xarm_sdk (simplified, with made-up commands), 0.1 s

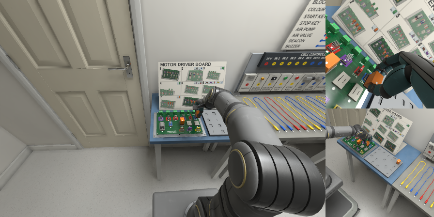R 487 -70 90, 0 0 -100, 100 -4 0, 22, tips 13 21 104, 21 55 106, 5 56 105. Base. Camera 23 154 549, 74 -5 -67, -6 -100 0
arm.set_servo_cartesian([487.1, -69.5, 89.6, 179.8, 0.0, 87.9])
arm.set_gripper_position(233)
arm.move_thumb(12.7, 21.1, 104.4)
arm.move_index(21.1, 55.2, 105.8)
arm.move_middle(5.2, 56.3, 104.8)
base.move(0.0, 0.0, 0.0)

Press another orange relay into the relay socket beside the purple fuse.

arm.set_servo_cartesian([474.0, -28.2, 74.5, 180.1, -0.2, 88.0])
arm.set_gripper_position(79)
arm.move_thumb(15.9, 49.5, 92.5)
arm.move_index(18.1, 38.6, 100.2)
arm.move_middle(4.3, 43.2, 100.0)
base.move(0.1, 0.1, 0.0)
